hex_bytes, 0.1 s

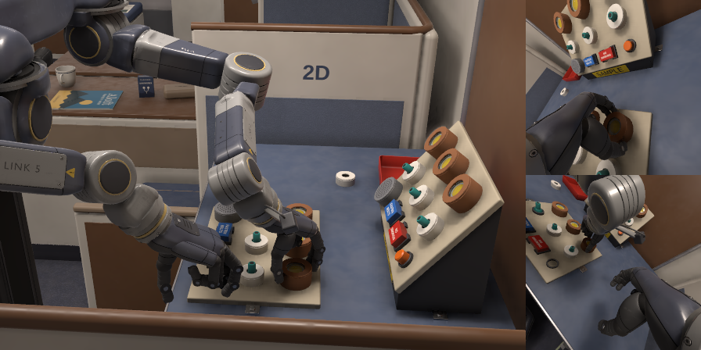R -94 568 746, 0 100 0, 96 0 27, 68, tips 15 5 124, 24 88 126, 6 88 126, -10 40 66, -22 39 59. L 60 659 925, 0 100 0, -81 0 -58, 55, tips 15 -11 125, 24 -81 125, 7 -81 125, -10 -40 66, -21 -39 59. Base. Camera 699, 0 46 89, 100 0 0

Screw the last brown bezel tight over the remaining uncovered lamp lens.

8008008008008008004AD8008008008008008008008008008008008008008008008008008007EE812839991800800800800800800800800800800800800800800800800800800
